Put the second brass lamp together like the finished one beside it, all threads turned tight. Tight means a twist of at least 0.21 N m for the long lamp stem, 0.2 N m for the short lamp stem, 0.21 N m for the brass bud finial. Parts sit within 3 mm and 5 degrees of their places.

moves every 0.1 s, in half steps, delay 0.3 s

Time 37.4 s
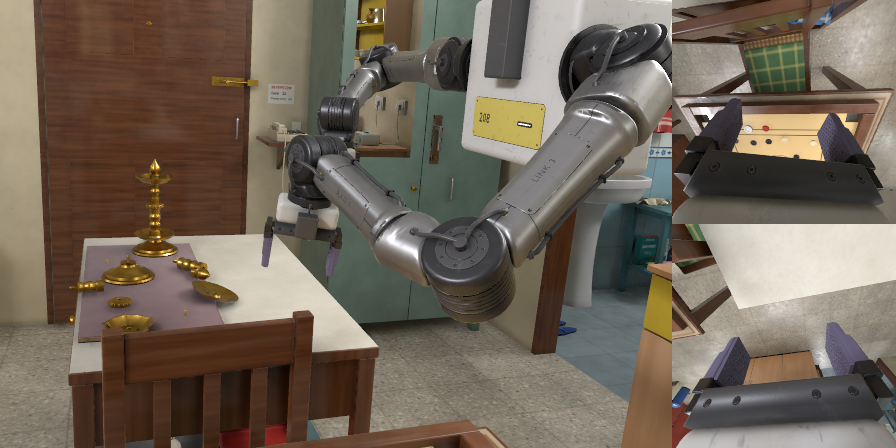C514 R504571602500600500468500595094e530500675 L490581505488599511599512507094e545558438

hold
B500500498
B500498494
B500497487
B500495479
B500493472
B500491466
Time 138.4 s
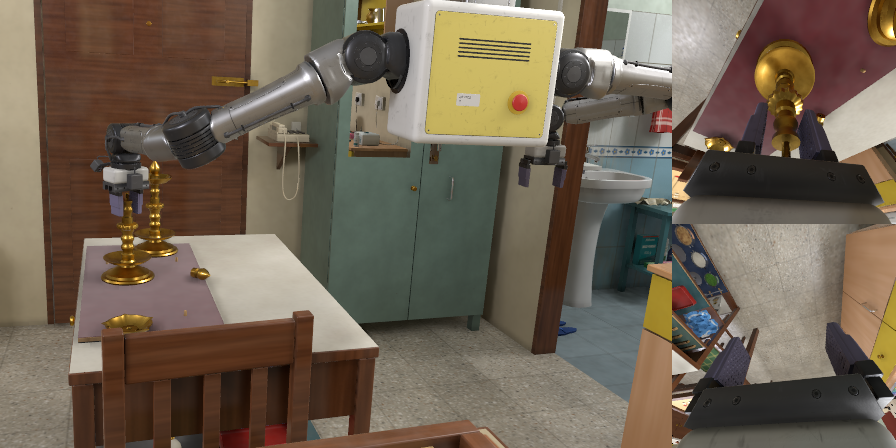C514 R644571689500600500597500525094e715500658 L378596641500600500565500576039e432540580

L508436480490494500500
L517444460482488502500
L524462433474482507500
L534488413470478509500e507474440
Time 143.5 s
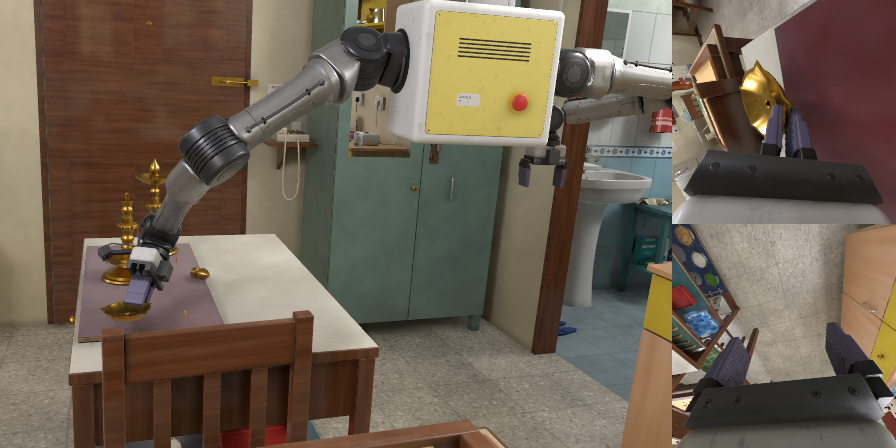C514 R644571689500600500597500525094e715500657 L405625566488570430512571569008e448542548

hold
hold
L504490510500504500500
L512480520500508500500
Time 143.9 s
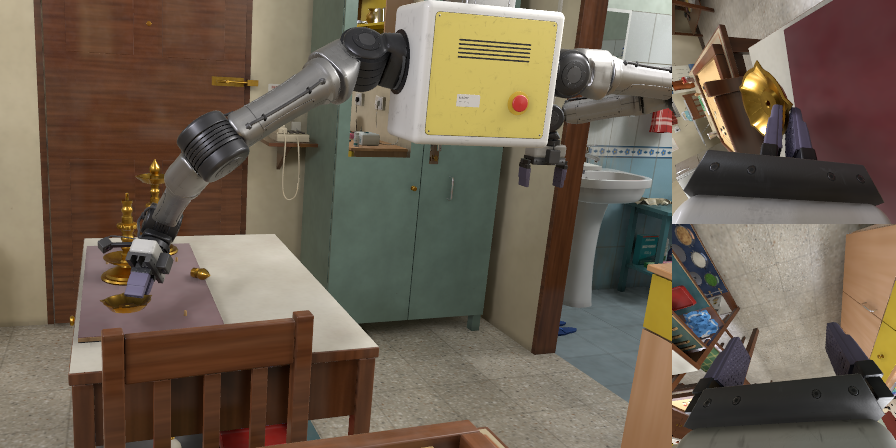C514 R644571689500600500597500525094e715500657 L405622566488570429512572569008e447539546

L519466538502516500500
L523454555504522500500
L526440573506528498500
L522432587506530498500
L512428596504532498500
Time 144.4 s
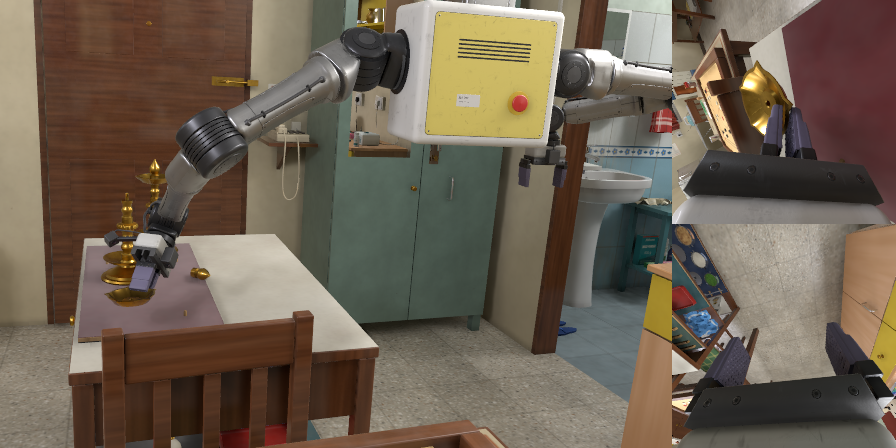C514 R644571689500600500597500525094e715500658 L407619570484571431516571569008e447537545

L504428600504530500500e465476535
L496430602504530500500e463478543
L490434604502530500500e459478553
L480436602502530500500
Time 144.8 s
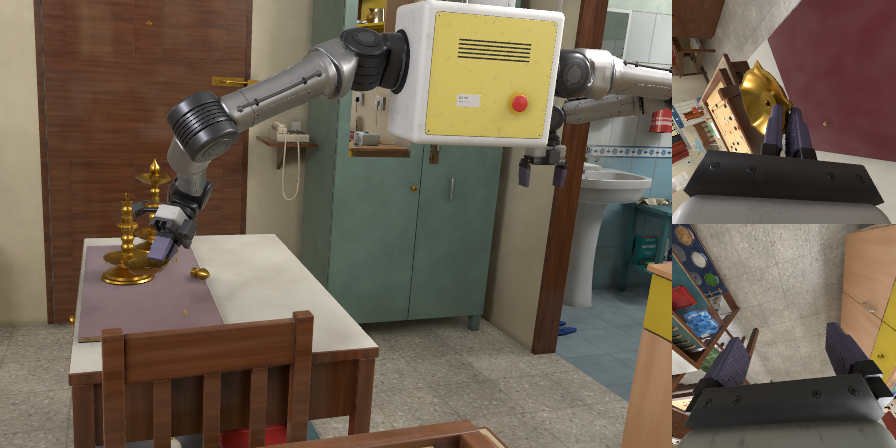C514 R644571689500600500597500525094e715500657 L412606586471574439531568567008e442530546

L472436605502530502500
L466440603500530502500
L460444603500532502500
L450450599500532504500e462446573
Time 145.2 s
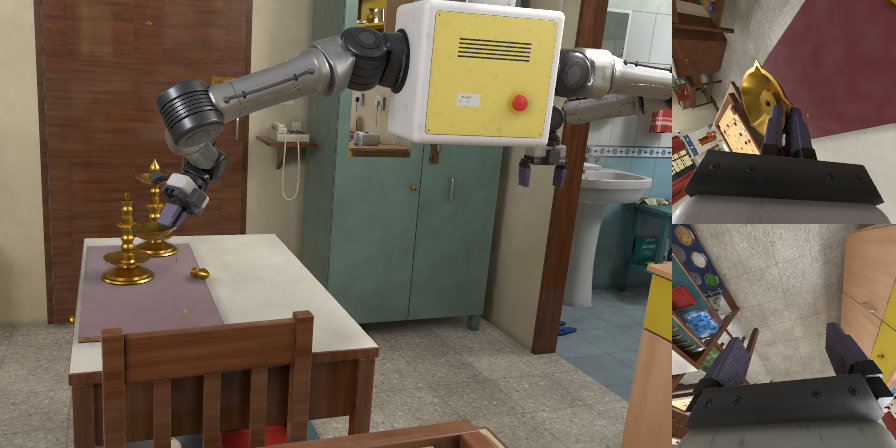C514 R644571689500600500597500525094e715500657 L410592607459575448545566560008e434525556

L442454593500534506500e475470561
L436468582498534506500e491506540
L436482572498532506500e499526528
L445498553498526504500e502532520
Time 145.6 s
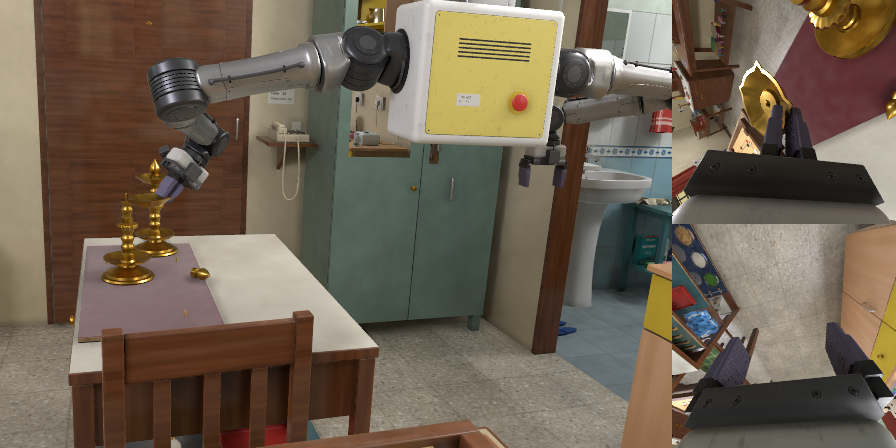C514 R644571689500600500597500525094e715500657 L402581628448575459556566549008e425515572

L457506537498520504500e504530512
L476512517500512504500e504520506
L490512506500506502500e504514500
L498508500
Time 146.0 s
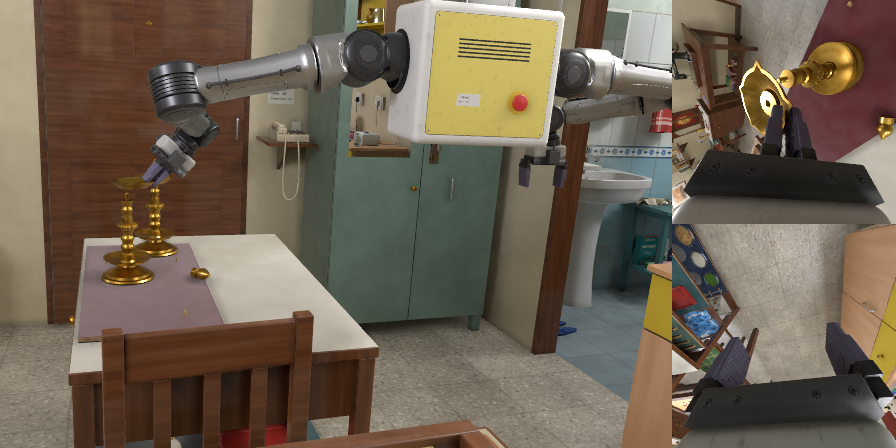C514 R644571689500600500597500525094e715500657 L389577643438573471563569535008e423518579

L500504500
hold
hold
L500498500500500502500
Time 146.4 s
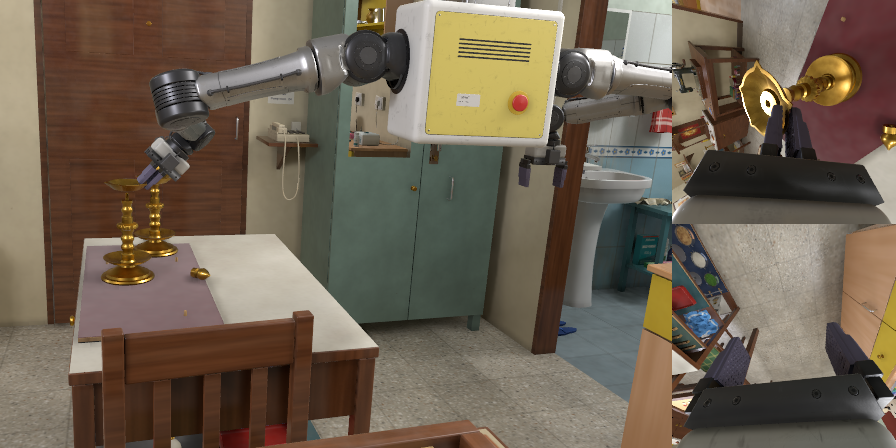C514 R644571689500600500597500525094e715500657 L386579645435572474565569531008e424521579

hold
hold
L500500500
L498502500
L498506502
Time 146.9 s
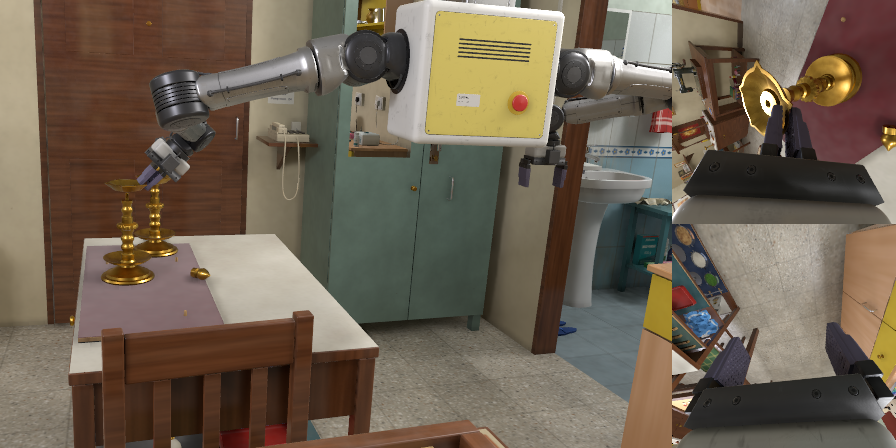C514 R644571689500600500597500525094e715500657 L386579645435572474564570531008e424522579

L498508502
L500510502
L498512500
L498516500502500502500
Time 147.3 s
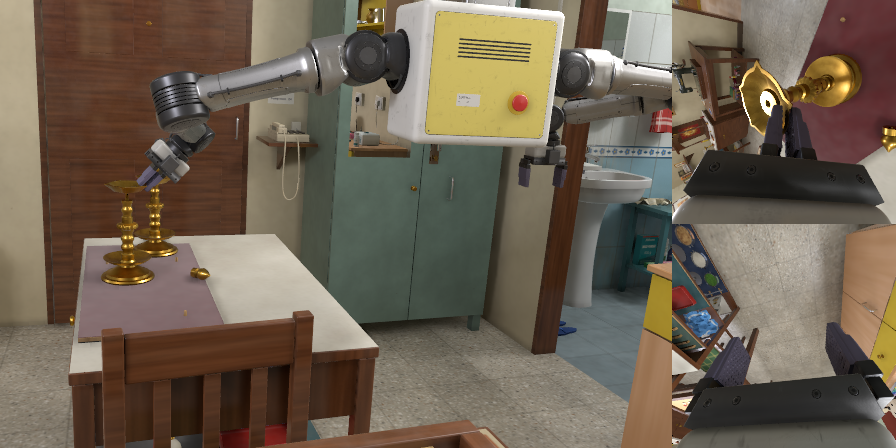C514 R644571689500600500597500525094e715500657 L386580645435572474565570531008e424523579

L500518500
L502514500500500500500
L500508500
hold
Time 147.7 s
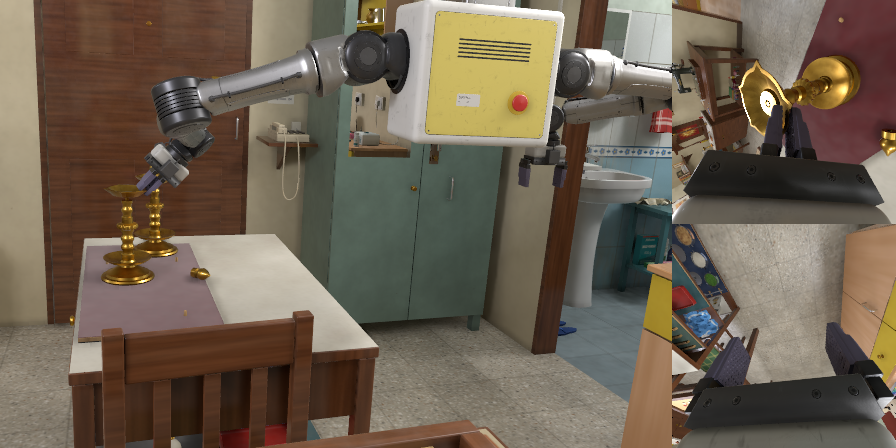C514 R644571689500600500597500525094e715500658 L386583645435572475564570532008e425525580

L500500500
hold
hold
L500500500500500500513
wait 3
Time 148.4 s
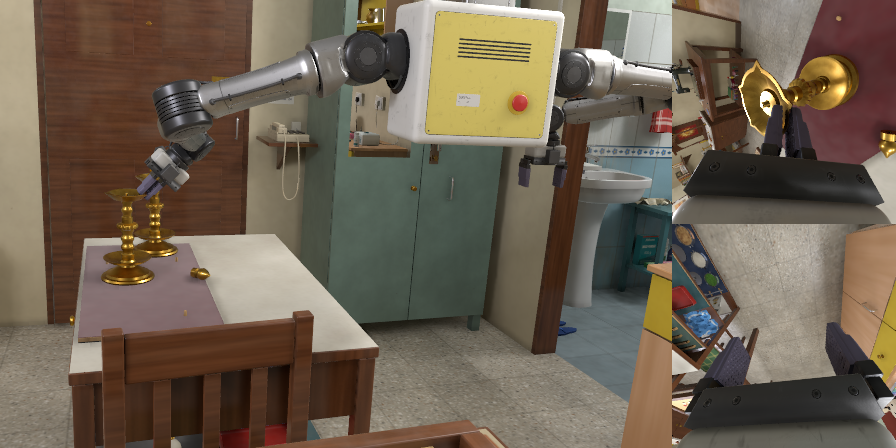C514 R644571689500600500597500525094e715500657 L386585645435572475565569532008e426527580

hold
hold
L502496500
L508490502
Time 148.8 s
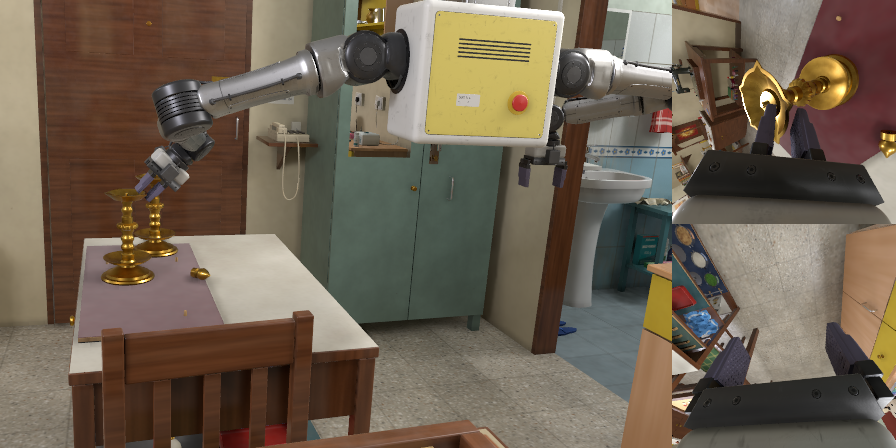C514 R644571689500600500597500525094e715500657 L386585645435572475565569532021e426527580

L516484506504500500524
L528478509508498502500
L540484509518498502500
L554498507532496503500e501484472
L562524503548494503500e509496458
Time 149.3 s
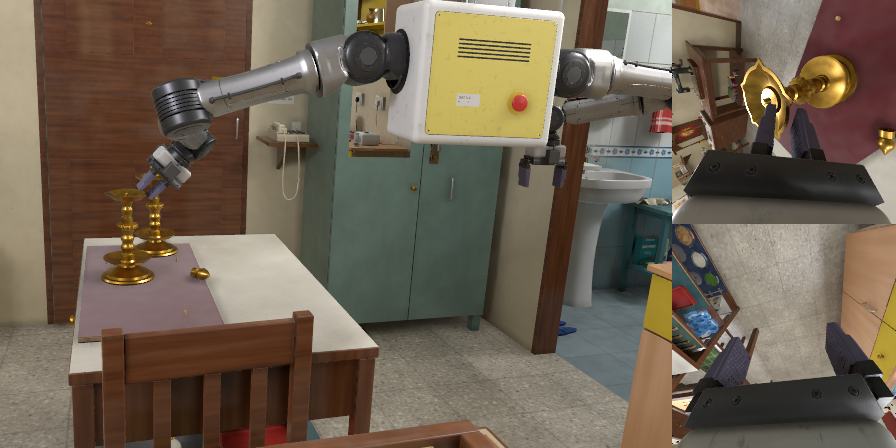C514 R644571689500600500597500525094e715500657 L387583646435572475564569532021e425525580

L568554498558494503500e523524445
L570578494562494501500
L570592492560494499500
L566600494556494495500
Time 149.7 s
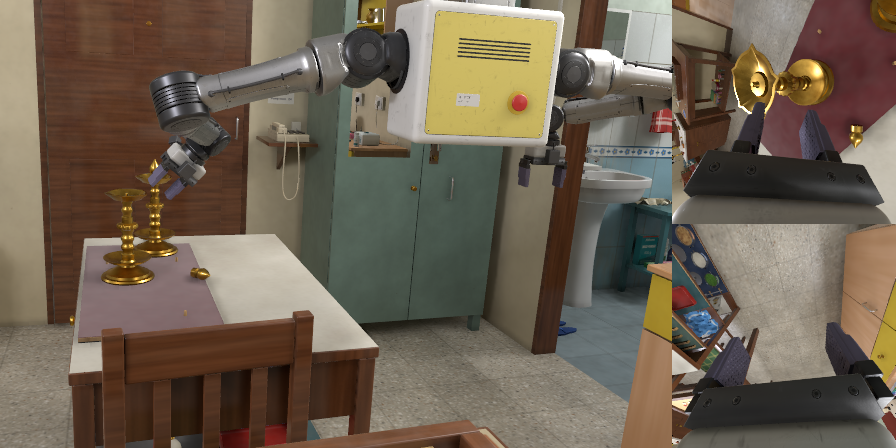C514 R644571689500600500597500525094e715500657 L397583648434574489562562548045e426523575

L562606495554494491500e583600440
L554602495550496491500e589594446
L544590495546496491500e587580456
L532570497536498491500e571558470
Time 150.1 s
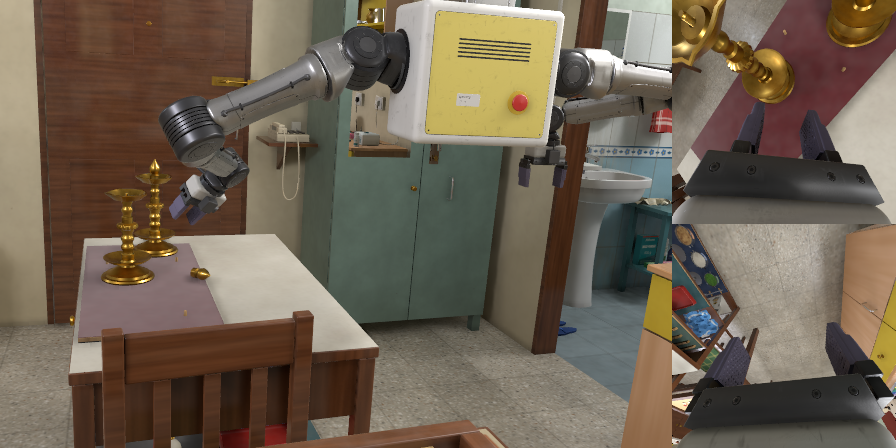C514 R644571689500600500597500525094e715500657 L411600646434573518559536572045e436537562

L520550500526498493500
L510528500516500496500
L504512502
hold
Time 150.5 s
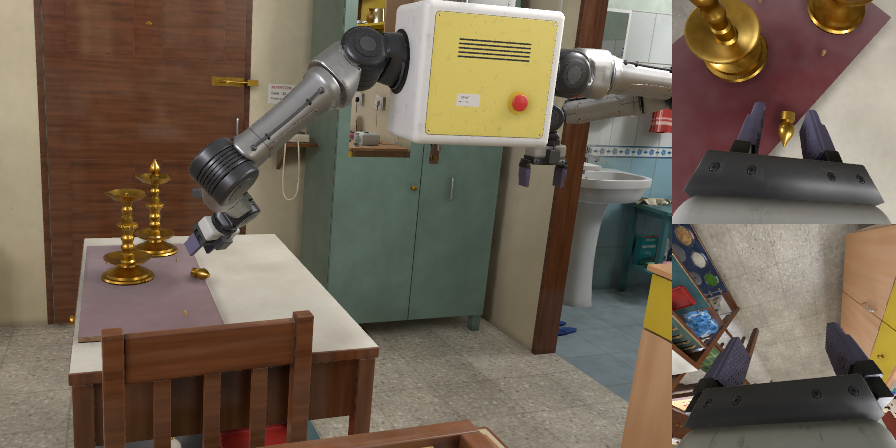C514 R644571689500600500597500525094e715500658 L421619646438569538558507581045e453553553

hold
L500502500
hold
L500500500
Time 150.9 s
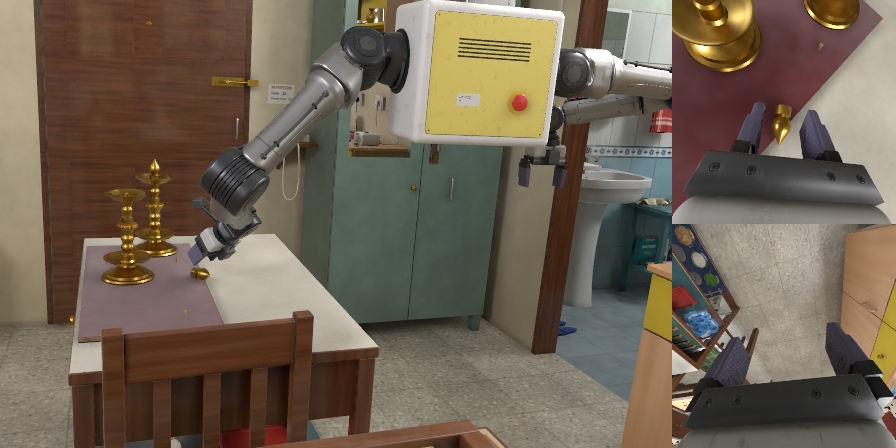C514 R644571689500600500597500525094e715500657 L422623646439567543558500581045e457556552

hold
hold
L498508502
L496516504
L494528506
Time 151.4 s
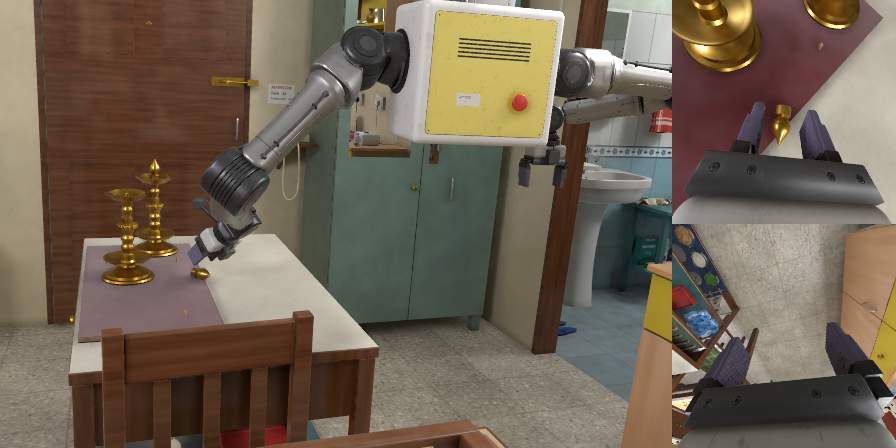C514 R644571689500600500597500525094e715500657 L422623646439567543558500581045e457556552

L492538506
L492540506
L494534506
L496524504
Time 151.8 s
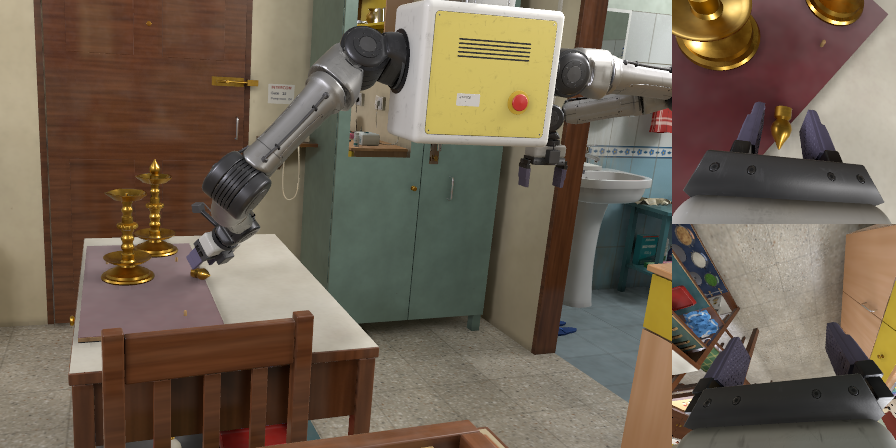C514 R644571689500600500597500525094e715500657 L421627647439567543558501581045e457558554

L496514502
hold
hold
hold
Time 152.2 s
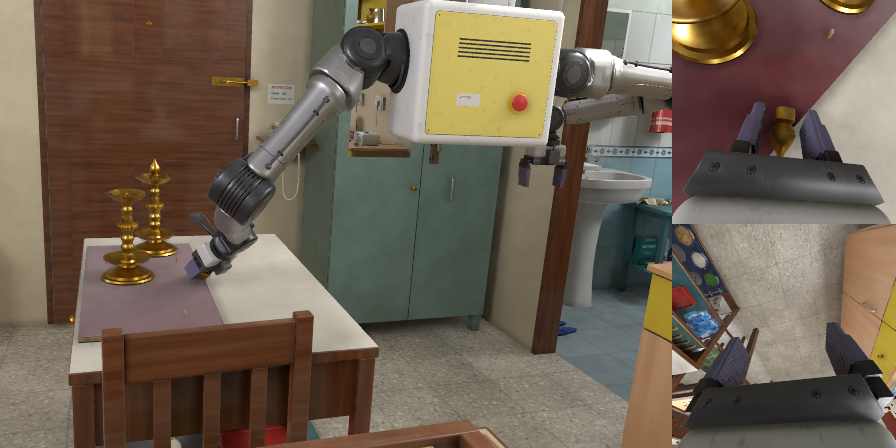C514 R644571689500600500597500525094e715500657 L420633648439567543558501581045e459562557

L500500500500500500460
L500500500500500500460
L500500500500500500460
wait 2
L500500500500500500462
hold
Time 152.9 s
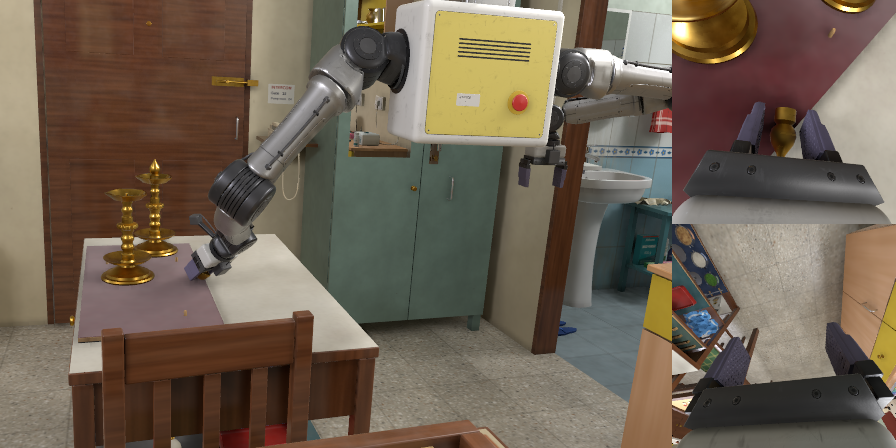C514 R644571689500600500597500525094e715500657 L420633648439567543558501581042e460562558

hold
L500494500
L500484500
L500468502
L498454502
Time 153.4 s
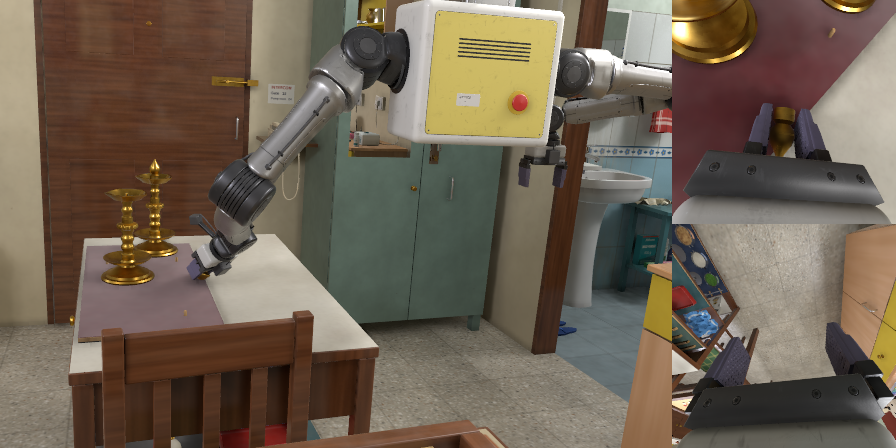C514 R644571689500600500597500525094e715500657 L420633648439567543558500581030e460562557

L500450500
L500460500
L500476500
L500488500
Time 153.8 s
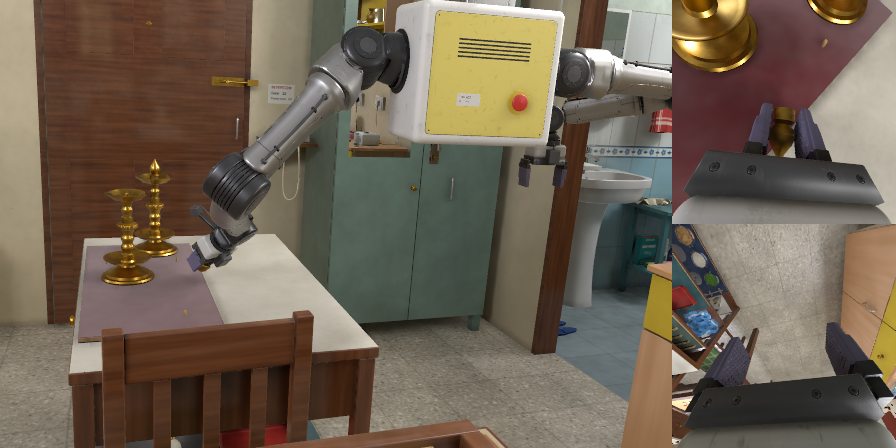C514 R644571689500600500597500525094e715500657 L420627648439567543558501581030e457559556

L500496500
hold
hold
hold
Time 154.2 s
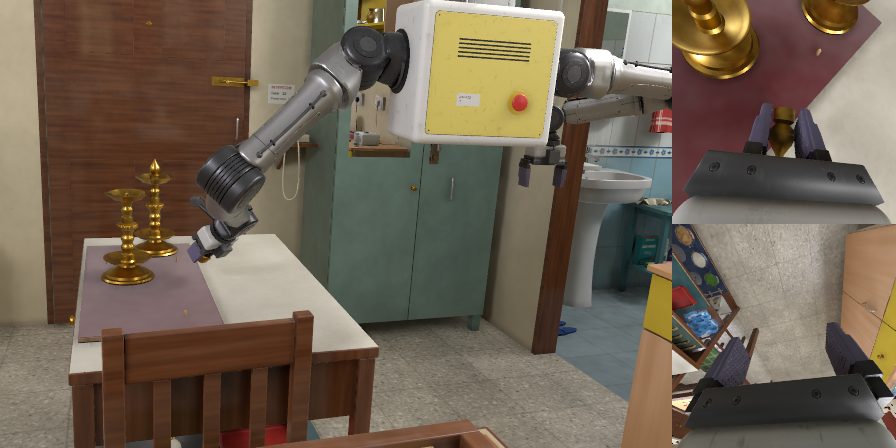C514 R644571689500600500597500525094e715500657 L420622648439567543558500581030e454556554

L496486500506496496500
L494470500510492490500e498488488
L488446498518484480500e492476480
L482426496525476471500
L474404497533468465500
L468392495537462459500
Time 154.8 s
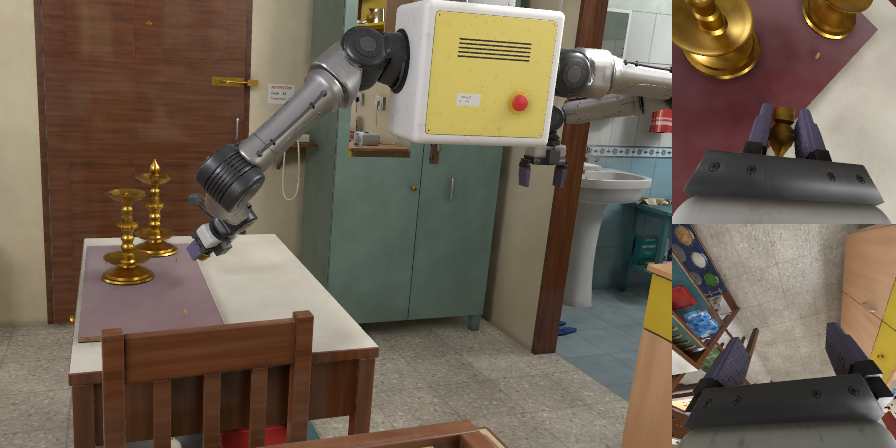C514 R644571689500600500597500525094e715500657 L419620648440567544556496583030e454555553

L460388495539458453500e485454472
L454392493537456451500e489464478
L448396493537452447500
L442400491539448443500
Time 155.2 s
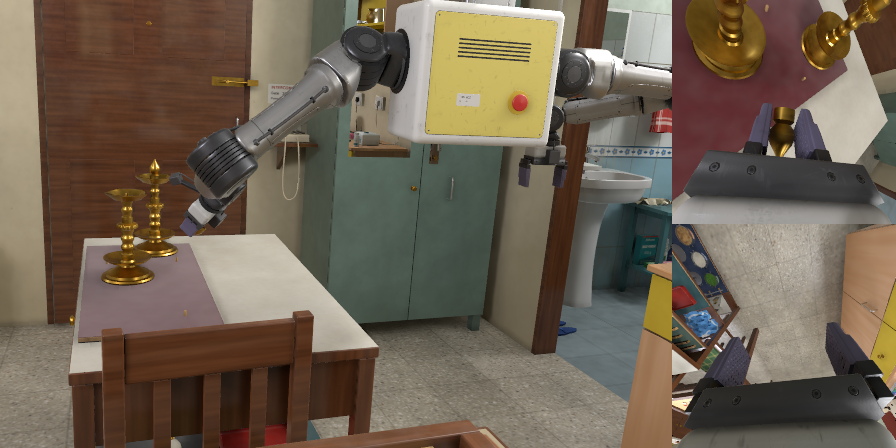C514 R644571689500600500597500525094e715500657 L415602647448571547533466588030e451546548

L436406490539444439500
L432418490536440435500
L430434490534438431500
L430452492532436427500
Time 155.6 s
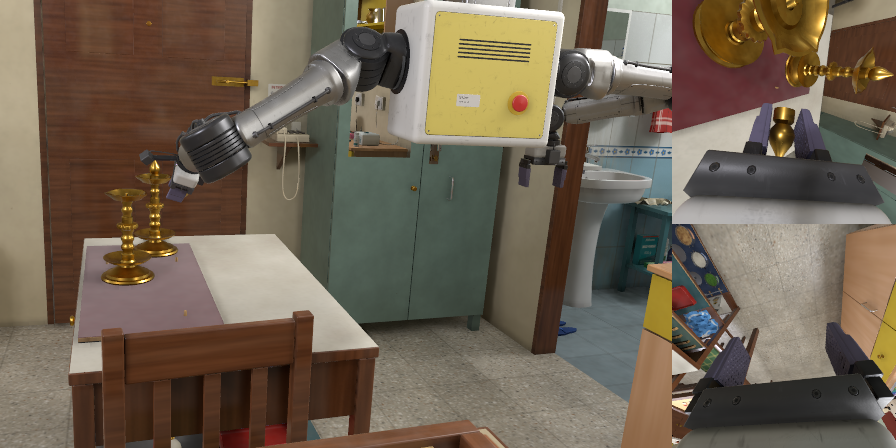C514 R644571689500600500597500525094e715500657 L405580645459576551486440578030e449540544

L434480490528434427500
L440504491524434427500
L452530491518438432500
L462546493515444438500
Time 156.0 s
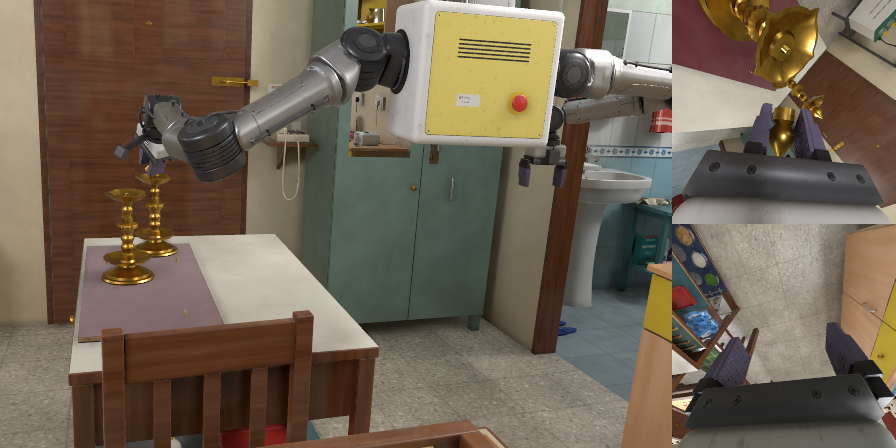C514 R644571689500600500597500525094e715500657 L390566643473579555429445544030e446540549

L472552495511456452500
L482548496507470468500
L492534498504486484500
L498520500500494494500
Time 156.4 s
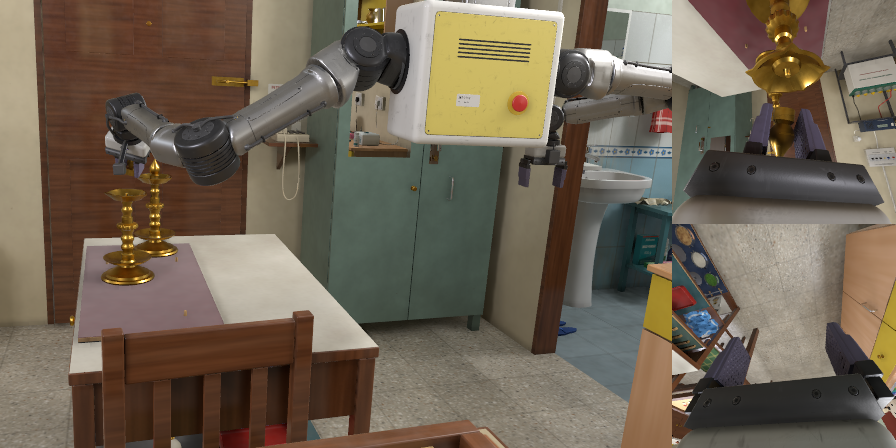C514 R644571689500600500597500525094e715500657 L380571641487580558401485500030e443544557

hold
L500500500500500500500
hold
hold
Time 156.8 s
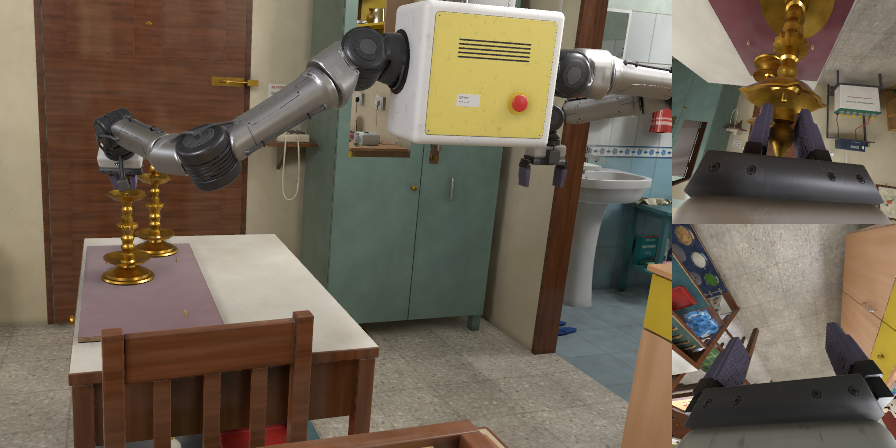C514 R644571689500600500597500525094e715500657 L378579641492580559401501485030e443546560

hold
L500502500
L500504500
L500506500
L500508500500500502500
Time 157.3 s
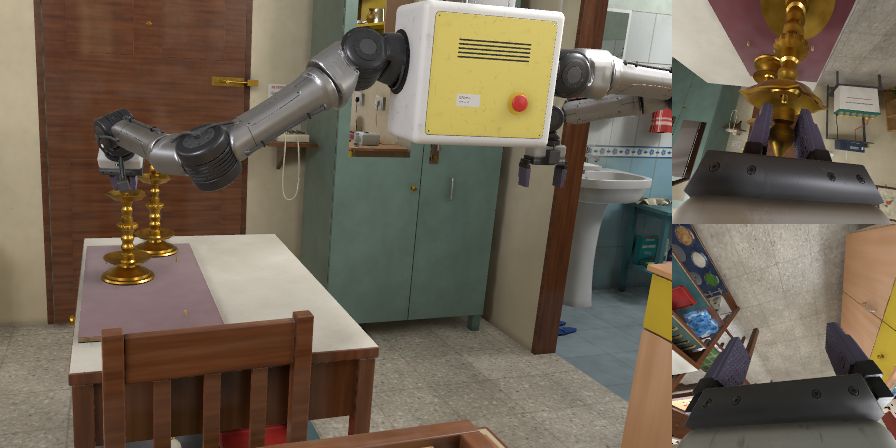C514 R644571689500600500597500525094e715500657 L378579641492580559401501485030e443546560

L500510500
L502512500
L500510500
L500510500
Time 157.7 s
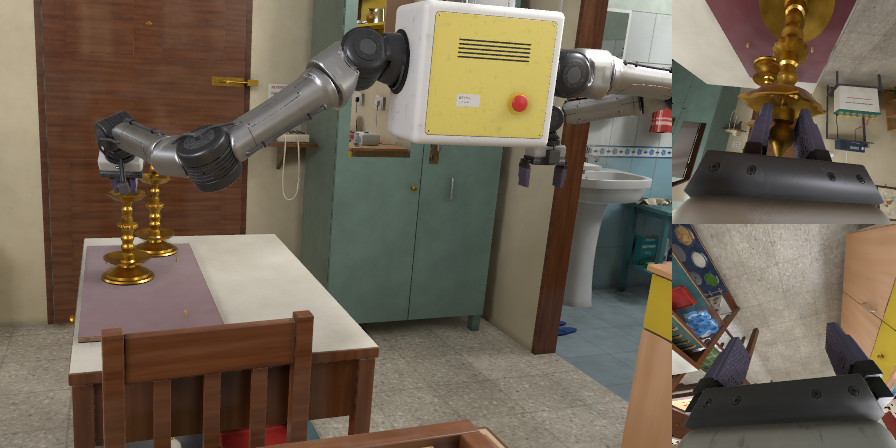C514 R644571689500600500597500525094e715500657 L378581641491580559401500485030e443547560

hold
hold
hold
L498502500500500500513
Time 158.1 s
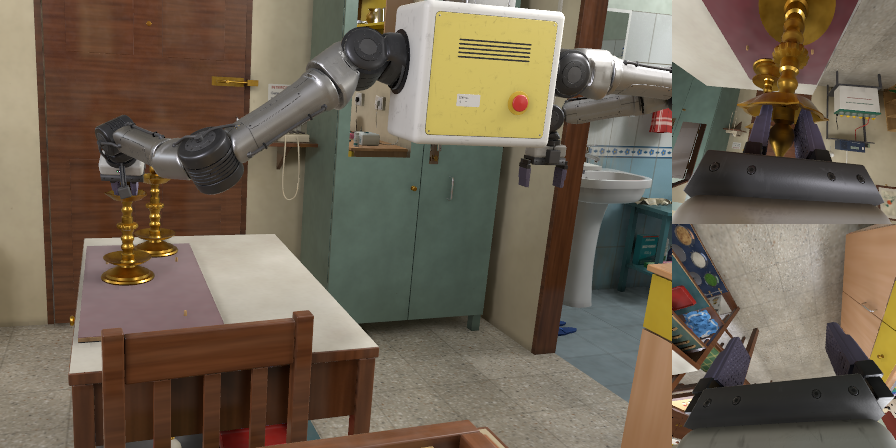C514 R644571689500600500597500525094e715500657 L378582641491580559401500485030e444548560

hold
hold
hold
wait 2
L500500500496496498500
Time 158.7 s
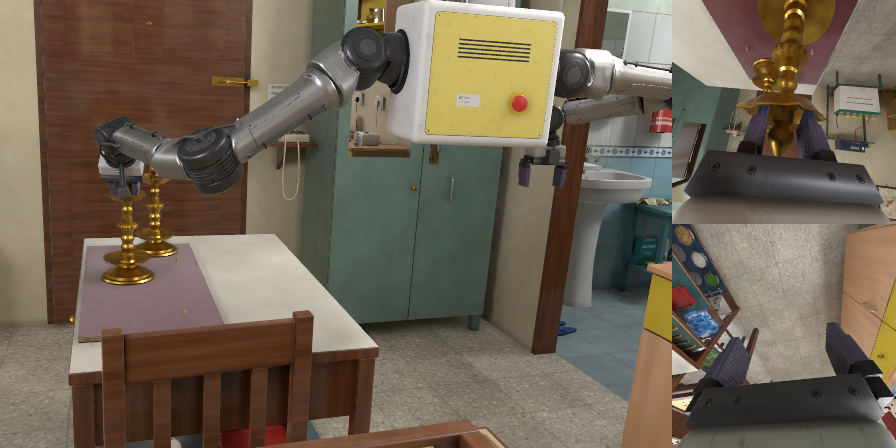C514 R644571689500600500597500525094e715500657 L378583641491580559401500486039e444548560

L500500502478480495500
L500500502456460489500
L500498502443442479500
L498496502443426473500
L498494502451416469500
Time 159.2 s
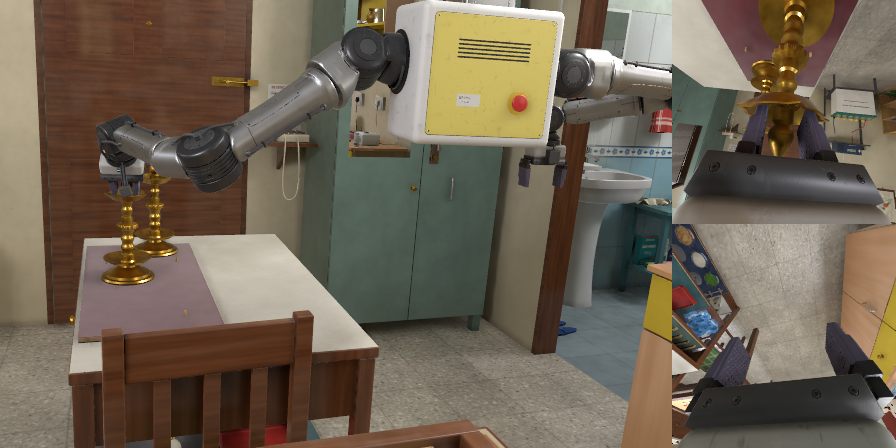C514 R644571689500600500597500525094e715500657 L378583641490583554402501480040e442546560

L498492500461412469500
L500494500477408475500
L500498500490406484500
L502502500498404492500
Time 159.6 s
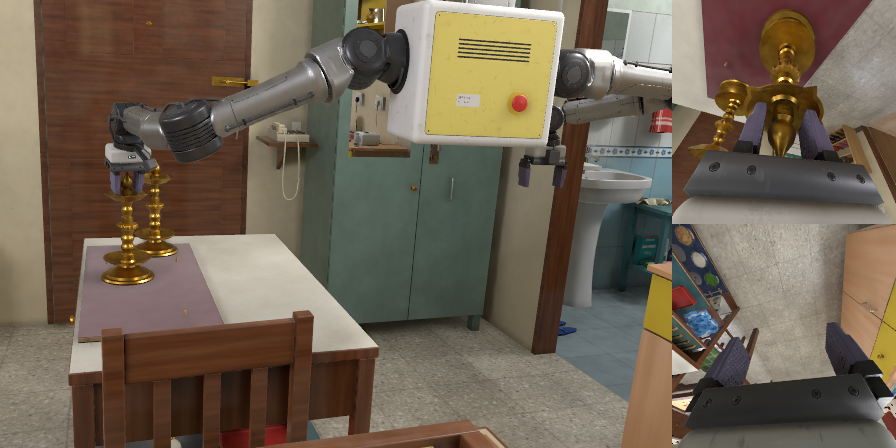C514 R644571689500600500597500525094e715500657 L378582642490599513423501437042e431534570

L502502500500402498500
L500500500500402500500
L500500500500402500500
L500500500500402500500
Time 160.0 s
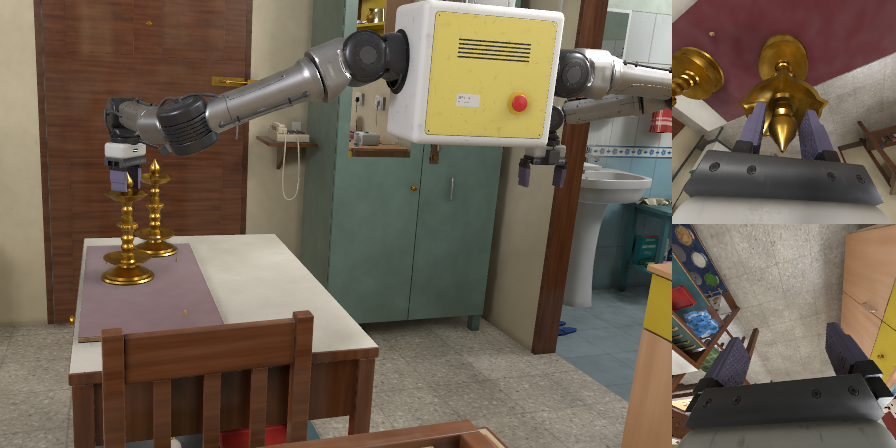C514 R644571689500600500597500525094e715500658 L378582641500600500478500403042e429534578

L500500500500404500500
L500500500500406500500
L500500500500412500481
L500500500500440500500
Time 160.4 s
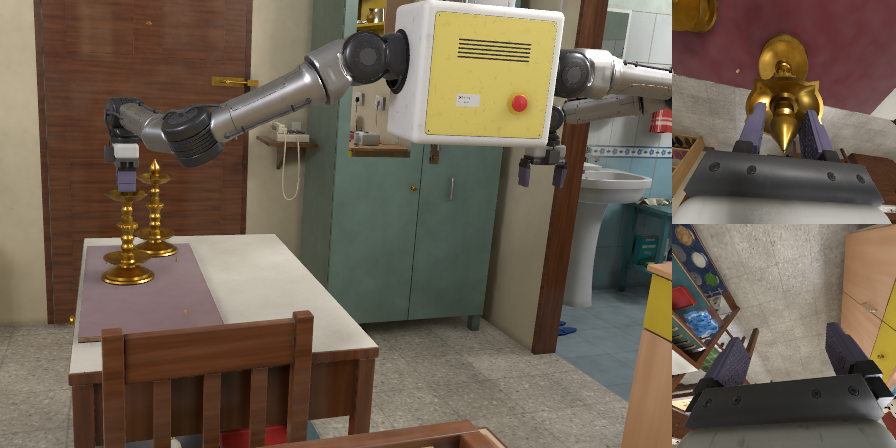C514 R644571689500600500597500525094e715500658 L378582641500600500545500411043e431540580

L500500500500474500500
hold
L498500500500500502500
hold
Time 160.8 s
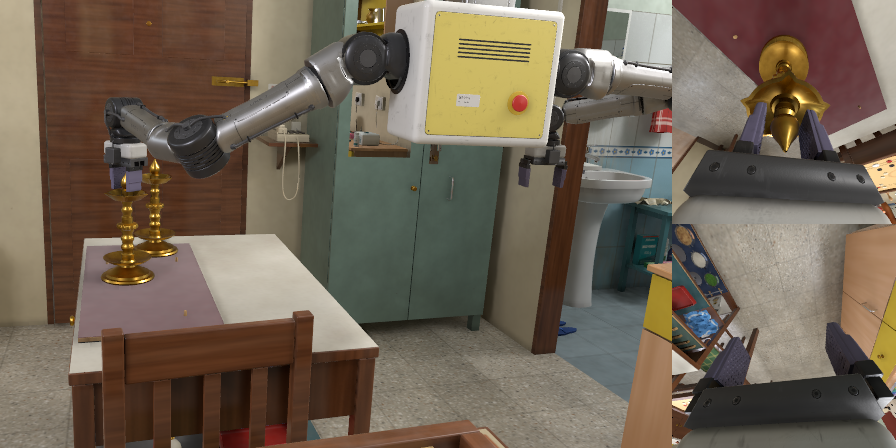C514 R644571689500600500597500525094e715500657 L378582641501600500587500450037e434545583

L498500500500500500492
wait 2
L498500500500548500500
L498500500500594500500
L498500500500618500500e483460478
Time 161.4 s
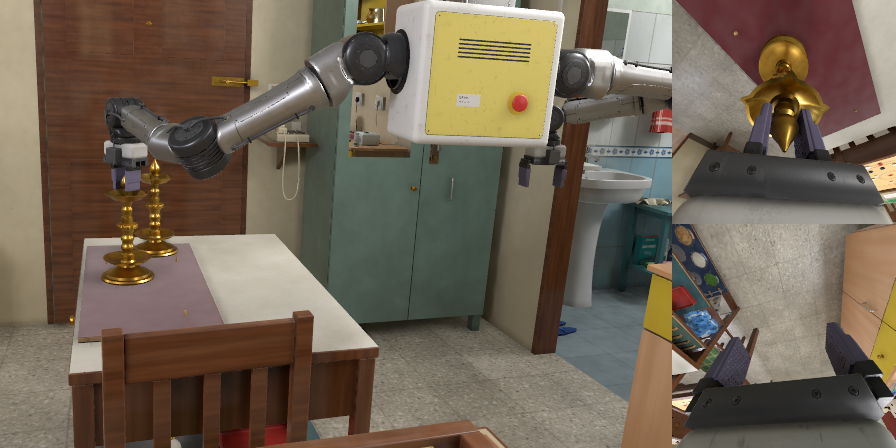C514 R644571689500600500597500525094e715500657 L378582641500600500588500453029e434545583

L500500500500618500500
L500500500500620500500
L500500500500620500500
L500500500500620500500
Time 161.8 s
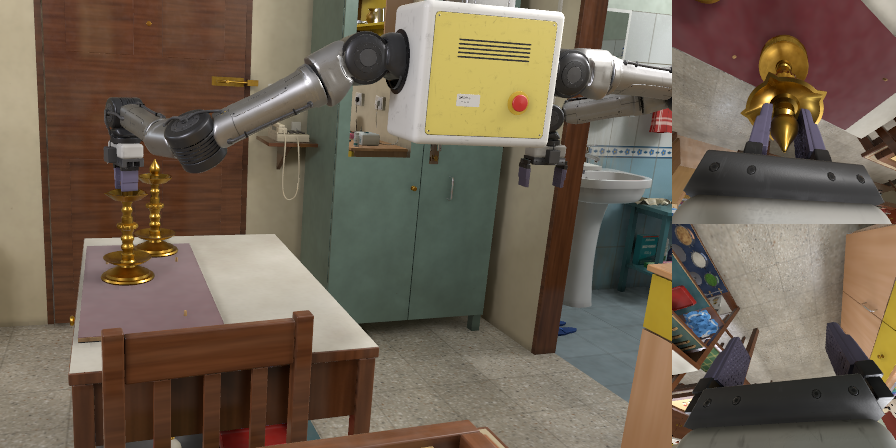C514 R644571689500600500597500525094e715500657 L378582642500600500553500415029e432541581

L500500498500618500500
L500500498500618500500
L500500498500620500500
L500500498500620500500
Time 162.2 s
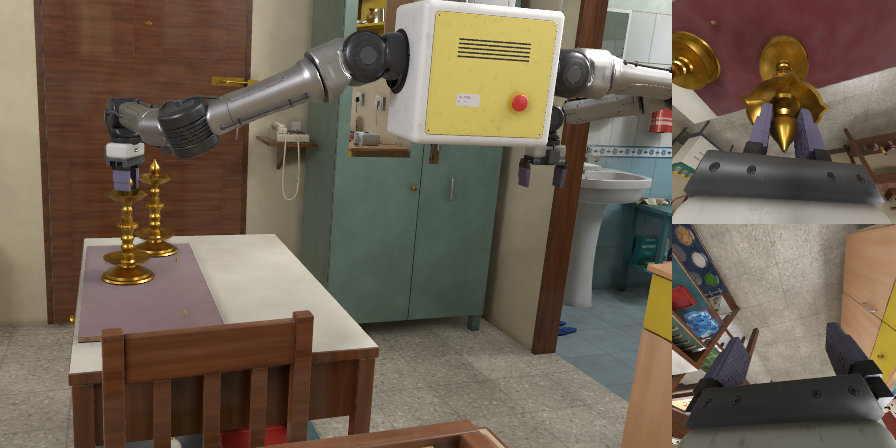C514 R644571689500600500597500525094e715500657 L378582642500600500473500404029e429534578

L500500496500618500500
L500500496500618500500
L498500496500618500500
L498500496500620500500
